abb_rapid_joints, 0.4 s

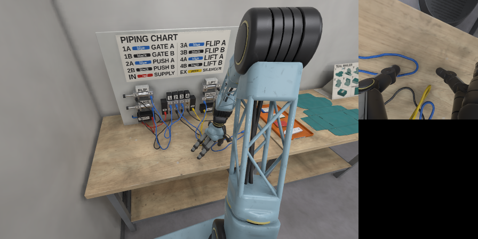R joints 19 23 -3 124 4 35 -129, 541 -180 33, -2 3 -100, -25 97 3, 85, tips 0 -55 176, 30 125 157, 0 53 178, -30 125 157. Torso joints 469. Base. Head -16 40. Camera 22 180 750, 74 -21 -64, -28 -96 0
MoveAbsJ [18.8,22.8,-2.8,124.1,4.1,34.7,-129.5], vmax, fine, tool0;
g_MoveTo 84.7;
Set_thumb [0.0,-55.1,175.9];
Set_index [30.3,124.9,156.7];
Set_middle [0.0,53.0,177.7];
Set_ring [-30.3,124.6,157.0];
Set_torso [468.9];
Set_base [0.0,0.0,0.0];
Set_head [-16.1,40.0];

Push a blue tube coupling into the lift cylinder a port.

MoveAbsJ [19.1,19.6,-2.9,123.5,3.7,38.2,-129.1], vmax, fine, tool0;
g_MoveTo 73.3;
Set_thumb [0.0,-48.1,173.9];
Set_index [30.3,125.5,156.3];
Set_middle [0.0,45.4,175.7];
Set_ring [-30.3,125.4,156.3];
Set_base [0.1,0.0,0.0];
